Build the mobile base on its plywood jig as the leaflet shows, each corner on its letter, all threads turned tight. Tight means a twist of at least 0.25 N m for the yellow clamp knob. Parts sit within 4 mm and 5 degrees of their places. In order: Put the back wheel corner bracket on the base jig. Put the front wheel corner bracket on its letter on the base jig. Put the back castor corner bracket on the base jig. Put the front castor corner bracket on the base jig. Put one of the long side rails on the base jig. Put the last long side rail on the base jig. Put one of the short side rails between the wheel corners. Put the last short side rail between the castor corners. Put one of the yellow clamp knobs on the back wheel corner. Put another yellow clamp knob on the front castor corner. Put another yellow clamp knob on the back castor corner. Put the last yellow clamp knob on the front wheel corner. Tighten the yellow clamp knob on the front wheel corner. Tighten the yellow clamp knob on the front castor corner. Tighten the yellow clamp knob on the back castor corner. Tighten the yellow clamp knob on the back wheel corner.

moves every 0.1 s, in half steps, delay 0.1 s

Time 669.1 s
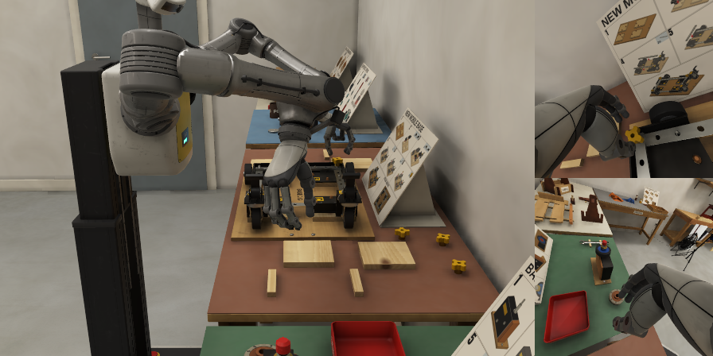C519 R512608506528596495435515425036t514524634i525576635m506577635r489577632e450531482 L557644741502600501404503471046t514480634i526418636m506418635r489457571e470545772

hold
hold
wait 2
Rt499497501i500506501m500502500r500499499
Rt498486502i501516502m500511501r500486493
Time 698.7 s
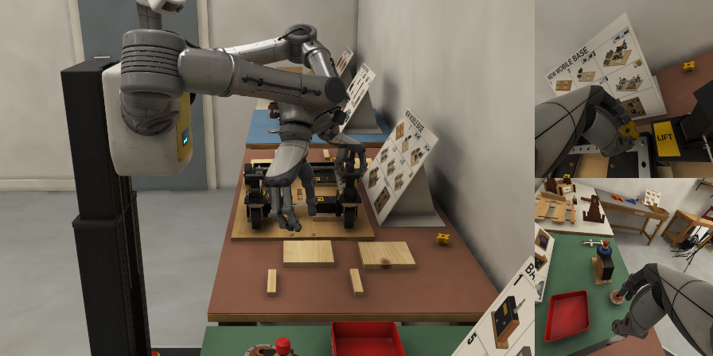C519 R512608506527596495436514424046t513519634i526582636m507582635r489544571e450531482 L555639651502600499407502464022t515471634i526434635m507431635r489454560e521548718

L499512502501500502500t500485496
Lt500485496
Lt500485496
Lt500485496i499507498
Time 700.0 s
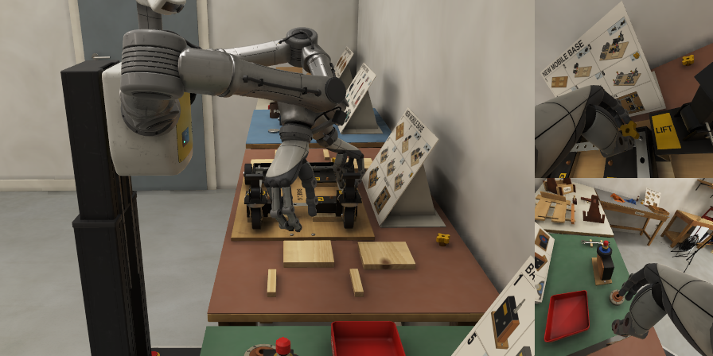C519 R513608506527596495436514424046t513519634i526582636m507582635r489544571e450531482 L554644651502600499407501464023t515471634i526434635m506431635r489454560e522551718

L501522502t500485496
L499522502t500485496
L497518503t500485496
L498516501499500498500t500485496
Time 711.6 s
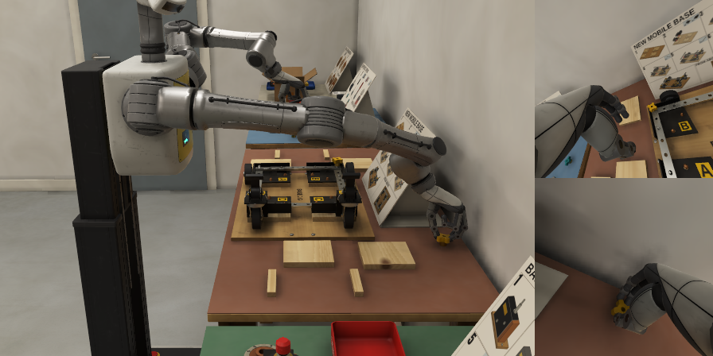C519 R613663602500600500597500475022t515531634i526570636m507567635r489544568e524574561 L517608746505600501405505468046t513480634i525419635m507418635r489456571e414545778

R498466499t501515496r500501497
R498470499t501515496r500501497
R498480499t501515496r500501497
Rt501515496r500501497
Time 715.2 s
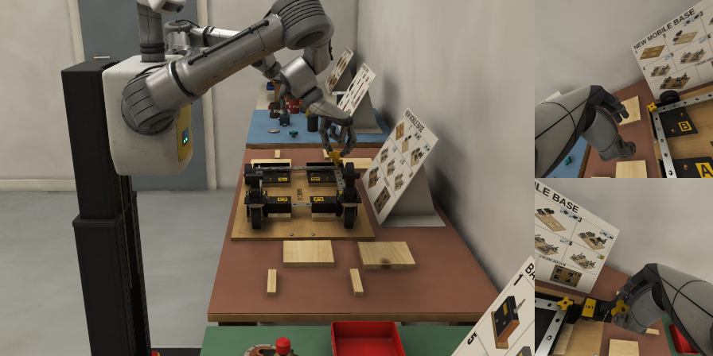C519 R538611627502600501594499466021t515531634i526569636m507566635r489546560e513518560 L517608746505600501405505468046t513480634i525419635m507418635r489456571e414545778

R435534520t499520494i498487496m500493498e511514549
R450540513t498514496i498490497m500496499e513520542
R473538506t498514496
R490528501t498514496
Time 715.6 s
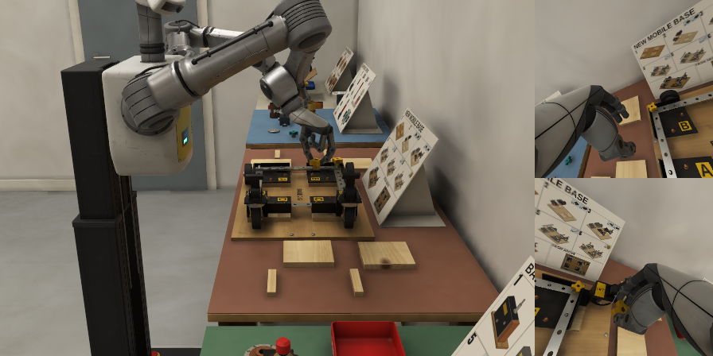C519 R529617630502600501593499464021t515531634i526569635m507566635r489546560e515520567 L517608746505600501405505468046t513480634i525419635m507418635r489456571e414545778

Rt498515496
Rt498515496
Rt498515496
Rt498515496
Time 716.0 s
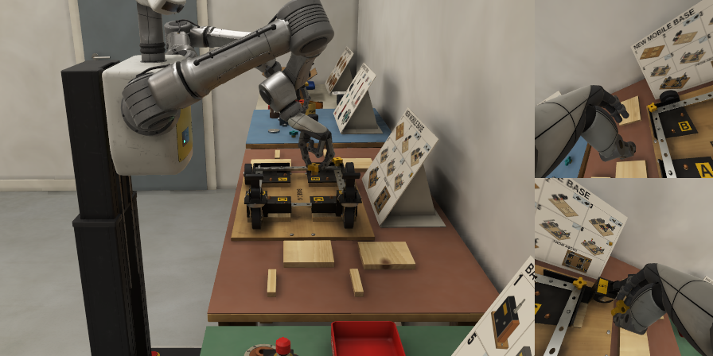C519 R528620630501600501593499464022t515530634i526569635m507566635r489546560e516522568 L517608746505600501405505468046t513480634i525419635m507418635r489456571e414545778

Rt498515496
Rt498515496
Rt498515496
R497498497t498515496
Rt498515496 B499502500
Rt498515496 B496507500
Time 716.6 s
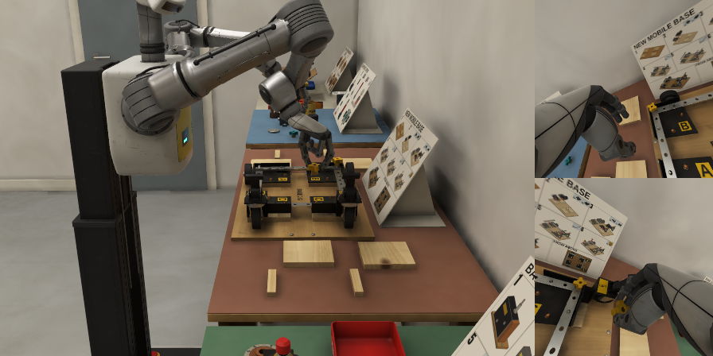C519 R528620630501600501593499464022t515530634i526569635m507566635r489546560e516522568 L517608746505600501405505468046t513480634i525419635m507418635r489456571e414545778

Rt497515496 B492514500
Rt497515496 B488522500
Rt497515496 B484530500
Rt497515496 B480537500
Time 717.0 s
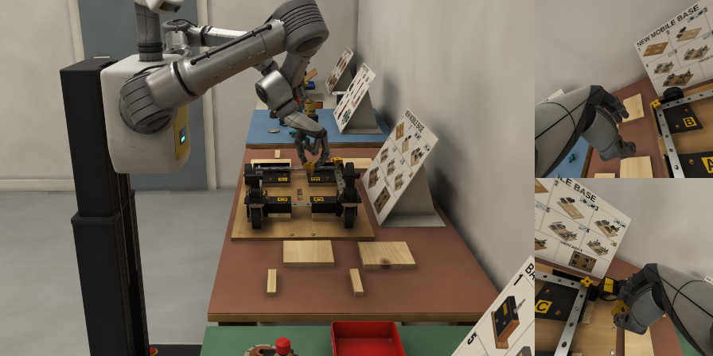C519 R525620637501600501593499464022t515530634i526569635m507566635r489546560e513522574 L514608752505600501405505468046t513480634i525419635m507418635r489456571e411545783

Rt497515496 B476543500
Rt497515496 B473549501
Rt497515496 B470554501
Rt497515496 B468558501
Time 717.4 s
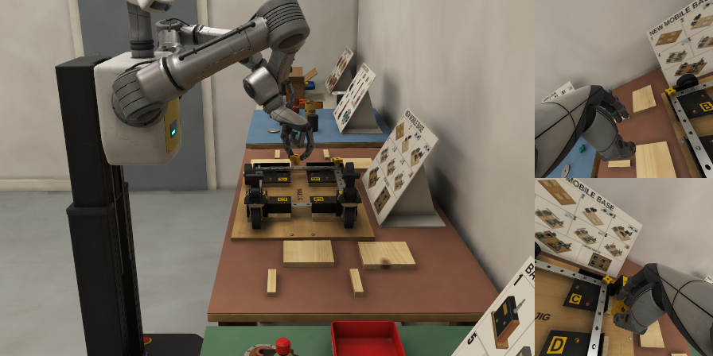C519 R513620659501600501594499465022t515530634i526569635m507566635r489546560e501522597 L502608775505600501405505468046t513480634i525419635m507418635r489456571e399545807

Rt497515496m500497498 B466561500
Rt497515496 B465563500
Rt497515496m500497499 B465564501
Rt497515496 B464565501
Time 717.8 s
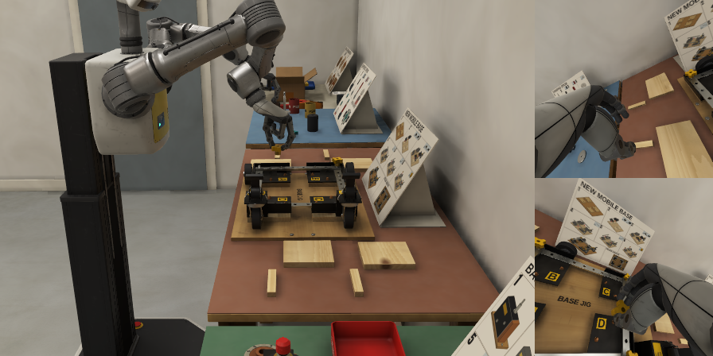C519 R500620685501600501594499465022t515530634i526569635m507566635r489546560e488522623 L489608801505600501405505468046t513480634i525419635m507418635r489456571e385545833

Rt497515496 B465565501
Rt497515496 B466563500
Rt497515496 B467560500
Rt497515496 B468557500
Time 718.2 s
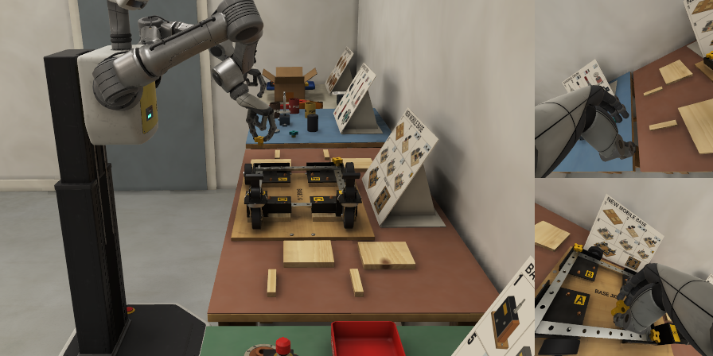C519 R487620709501600501594499465022t515530634i526569635m507567635r489546560e477522643 L476608825505600501406505468046t513480634i525419635m507418635r489456571e375545853

Rt496515496 L498496494500500500500 B471552501
Rt496514496 L498496494 B474547501
Rt496515496 B478540501
Rt496515496 B482534500
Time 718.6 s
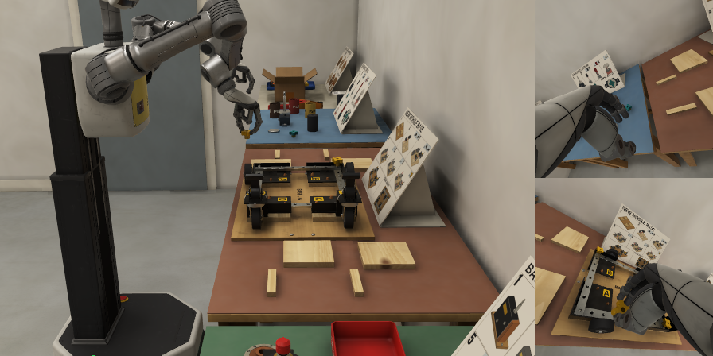C519 R476620730501600501594499465022t515530634i526569635m507566635r489546560e466522666 L465608846505600500406505468046t513480634i525419635m507418635r489456571e363545875

Rt496515496 B485527500
Rt496515496 B489520500
Rt496515496 B493512500
Rt496515496
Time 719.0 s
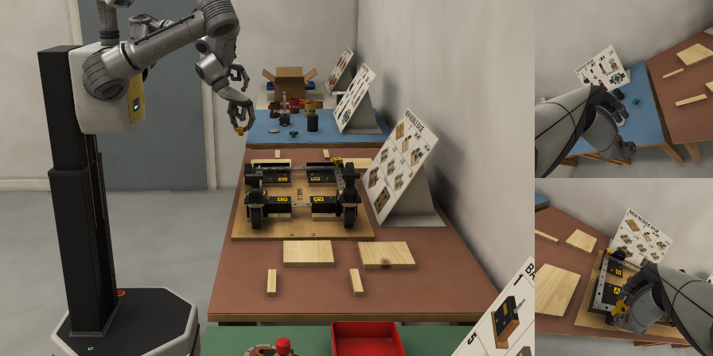C519 R471620741501600501594499465022t515530634i526569635m507566635r489546560e459522677 L459608856505600500406505467046t513480634i525419635m507418635r489456571e357545887

Rt496514496
Rt496514496
Rt496515496
Rt496515496
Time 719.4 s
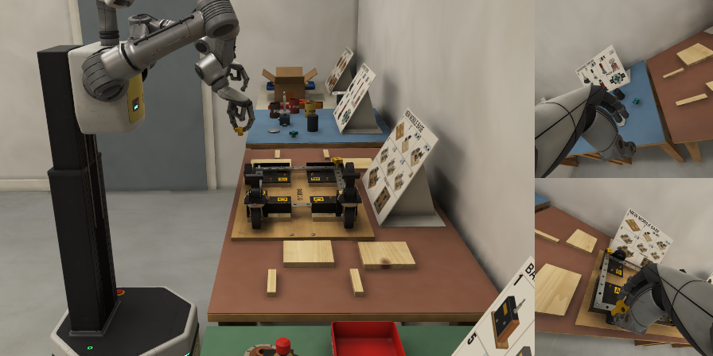C519 R471620740501600501594499465022t515530634i526569635m507566635r489546560e459522679 L459608856505600501406505468046t513480634i525419635m507418635r489456571e356545889

Rt496514496
Rt496514496
Rt496514496
Rt496514496
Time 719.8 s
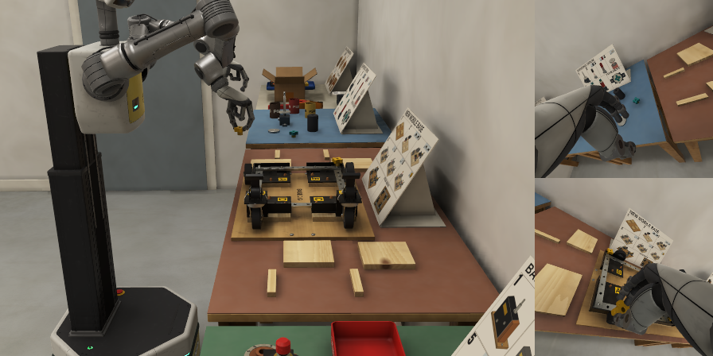C519 R470620741501600501594499465022t515530634i526569635m507566635r489546560e459522679 L459608857505600501406505467046t513480634i525419635m507418635r489456571e356545888

Rt496514496
Rt496514496
R502506499t495514496
R510516499t495514496
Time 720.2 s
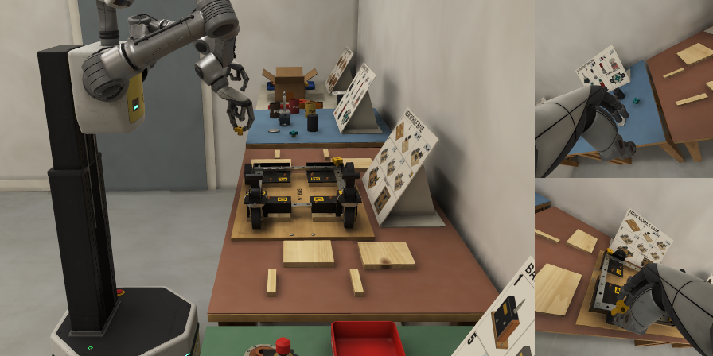C519 R471620741501600501594499465022t515530634i526569635m507566635r489546560e459523679 L459608857505600501406505468046t513480634i525419635m507418635r489456571e356545888

R527538500t495514496
R542562502500502500500t495514496
R553576503t495515496
R555580502498502501500t496517495i499489497m500496498
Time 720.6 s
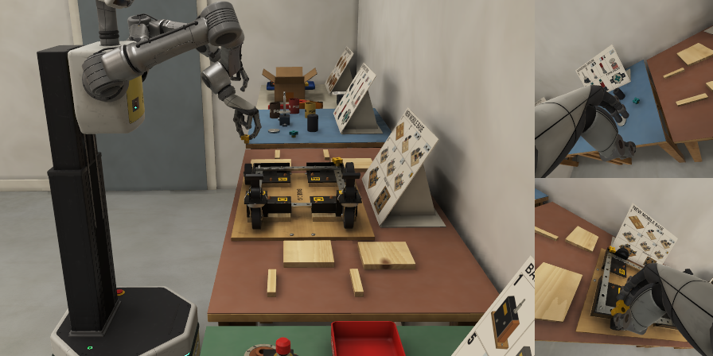C519 R477630742501600500593499464022t515530634i526569635m507566635r489546560e461528680 L459608857505600501406505467046t513480634i525419635m507418635r489456571e356545888

R546564501t496519494i498488496m500495498
R532544501499502498500t496521494i498487496m500494498
R515522500t496521494
Rt496520494
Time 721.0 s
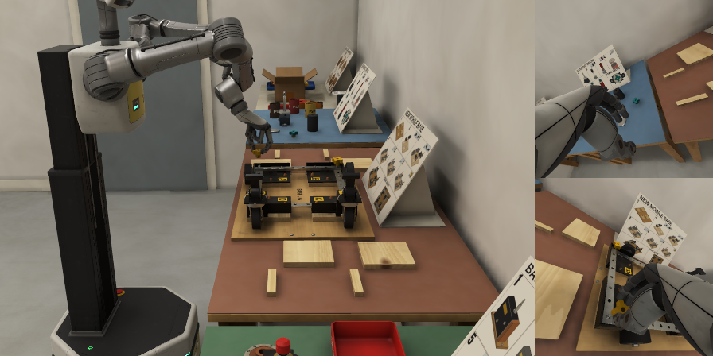C519 R486642742500600499593499463021t515531634i526569635m508566635r489546560e465539683 L459608857505600501406505468046t513480634i525419635m507418635r489456571e356545888

Rt495514496i498489497m499496499
Rt495514496
R499498498t495514496
Rt495515496
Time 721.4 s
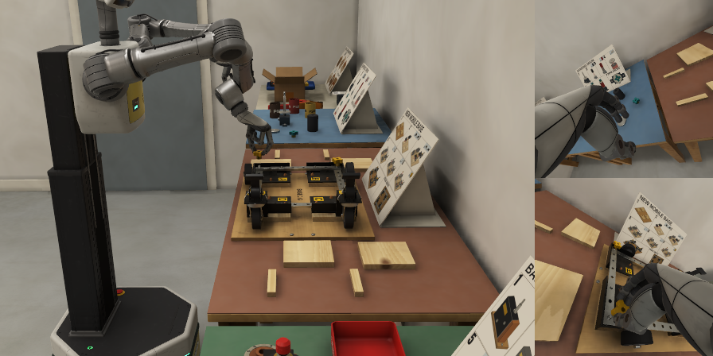C519 R486643742501600499593499463021t515530634i526569636m507567636r489546560e465540683 L459608857505600501406505468046t513480634i525419635m507418635r489456571e356545888

Rt495515496
Rt495515496
Rt495515496
Rt495515496
Rt495515496
R498504499t495515496
R498510499t495515496
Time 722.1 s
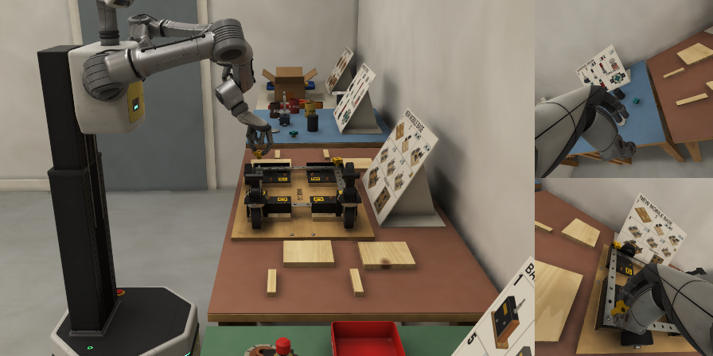C519 R487643742501600499593499463021t515530634i526569636m507566635r489546560e465540683 L459608857505600501406505468046t513480634i525419635m507418635r489456571e356545888

R496518499502500499500t495515496
R496522499t495515496
R498522499t495515496
R499518498t495515496
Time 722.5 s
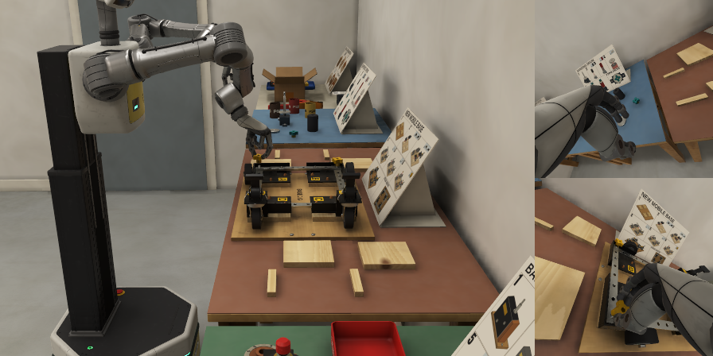C519 R486647742501600500593499463022t515530634i526569636m507566635r489546560e466543684 L459608857505600501406505468046t513480634i525419635m507418635r489456571e356545888

R498514499t495515496
R498514499t495515496
R498510499500512500500t495515496
R499504496500530500500t495515496
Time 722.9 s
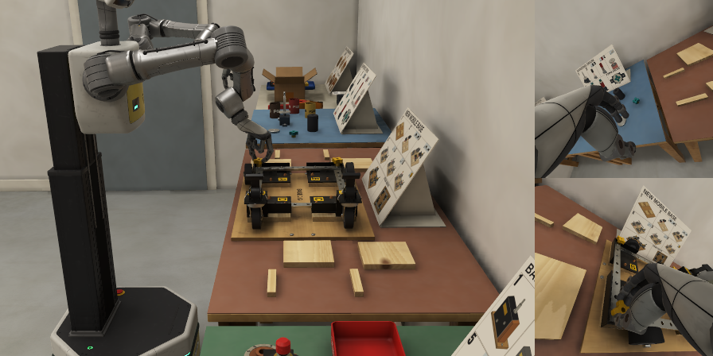C519 R487650743501600500593499462021t515530634i526569636m507566635r489546560e466546685 L459608857505600501406505468046t513480634i525419635m507418635r489456571e356545888

R497500497500548500500t495517495m500496498
R499500496500558500500t495519494i498487496m500495497
R498500494500564500500t495521493m500493497
R496500495500566500500t495521493i498486495
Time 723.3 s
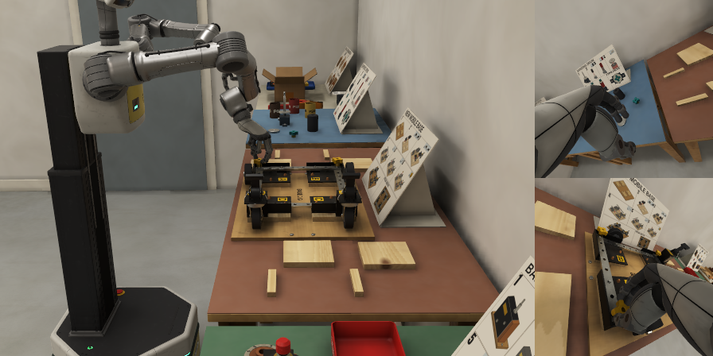C519 R487650742501600500574499433021t515530634i526569636m507566635r489546560e467550689 L459608857505600501406505468046t513480634i525419635m507418635r489456571e356545888

R496500495500560500500t495521494
R497500497501552502500t495521494
R497500497501534502500t495521494
R497500497500516500500t495521493
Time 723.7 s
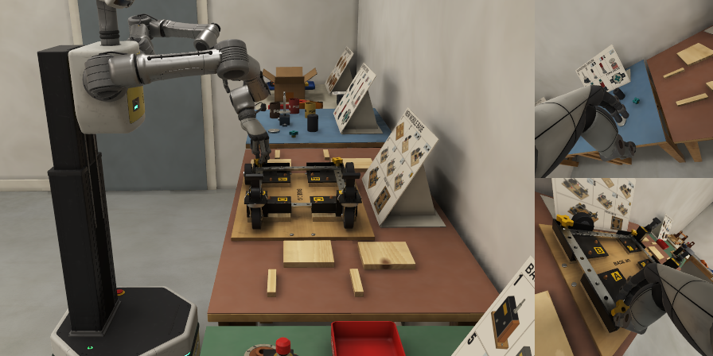C519 R487650742500600500543499410021t515531634i526569635m508566635r489546560e467556693 L459608857505600501406505468046t513480634i525419635m507418635r489456571e356545888

Rt495521493m499494498
Rt495521493
Rt495521493
Rt495521494
Rt495521494
Rt495521493
Rt496519494i498488496
Rt498509498i499495499m500497499
Rt500499500i500501500m500501500
hold
Rt500499500m500501500
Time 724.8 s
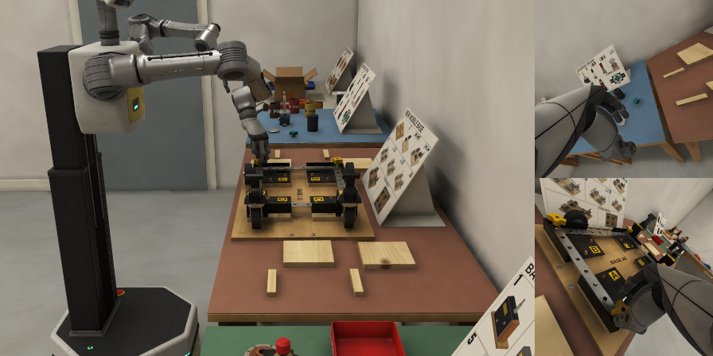C519 R487650742501600499539499408024t515529634i527570636m507567635r489546560e467557693 L459608857505600501406505468046t513480634i525419635m507418635r489456571e356545888

Ri500501500m500501500
Rt500498500i500502500m500502500
Rt499495500i500506500m500507500r500499502
R498498499t499491500i499509500m500511500r500499505
Rt499492500i499509500m500512500r500497507
Rt499496500r500498507
